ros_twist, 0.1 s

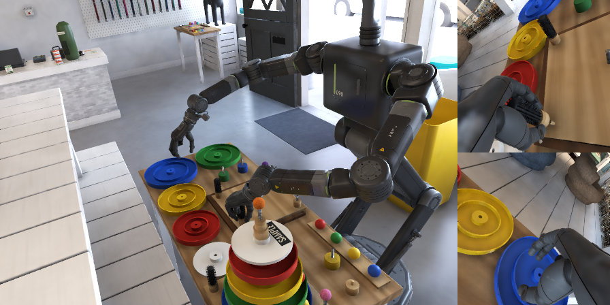R 562 -451 130, 0 0 -100, 99 12 0, 49, tips 15 15 124, 24 79 125, 6 79 125, -10 40 66, -21 39 60. L 517 0 65, 0 0 -100, -51 86 0, 20, tips 15 -27 124, 24 -63 125, 6 -62 125, -10 -43 56, -22 -41 51. Base. Camera 890 880 845, -33 -81 -48, -90 42 -10

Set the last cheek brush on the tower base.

right_twist: {linear: {x: 0.000, y: 0.000, z: 0.000}, angular: {x: 0.00, y: 0.00, z: 0.00}}
right_gripper: {position: 0.049}
right_thumb: {thumb_x: 0.000, thumb_y: 0.000, thumb_z: 0.000}
right_index: {index_x: 0.000, index_y: 0.000, index_z: 0.000}
right_middle: {middle_x: 0.000, middle_y: 0.000, middle_z: 0.000}
right_ring: {ring_x: 0.000, ring_y: 0.000, ring_z: 0.000}
right_little: {little_x: 0.000, little_y: 0.000, little_z: 0.000}
left_twist: {linear: {x: -0.022, y: 0.006, z: -0.010}, angular: {x: 0.00, y: 0.00, z: 0.00}}
left_gripper: {position: 0.005}
left_thumb: {thumb_x: 0.000, thumb_y: 0.000, thumb_z: 0.000}
left_index: {index_x: 0.000, index_y: 0.000, index_z: 0.000}
left_middle: {middle_x: 0.000, middle_y: 0.000, middle_z: 0.000}
left_ring: {ring_x: 0.000, ring_y: 0.000, ring_z: 0.000}
left_little: {little_x: 0.000, little_y: 0.000, little_z: 0.000}
cmd_vel: {linear: {x: 0.000, y: 0.000}, angular: {z: 0.00}}
